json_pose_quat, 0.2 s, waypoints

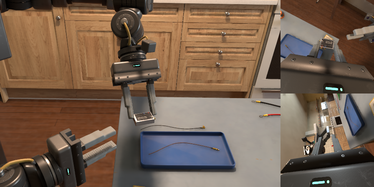R 622 161 184, 9 100 0, 0 0 -100, 30. L 609 272 193, 58 -33 -74, -49 -87 0, 44. Camera 972 -104 582, -59 60 -54, 71 71 2
{"right": {"position": [0.622, 0.161, 0.184], "rotation": [0.707, -0.705, 0.035, -0.032], "gripper": 0.030}, "left": {"position": [0.609, 0.272, 0.193], "rotation": [0.092, 0.903, -0.236, 0.346], "gripper": 0.044}}

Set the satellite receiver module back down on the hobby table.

{"right": {"position": [0.621, 0.147, 0.184], "rotation": [0.707, -0.706, 0.032, -0.031]}, "left": {"position": [0.607, 0.321, 0.187], "rotation": [0.063, 0.920, -0.160, 0.353], "gripper": 0.034}}
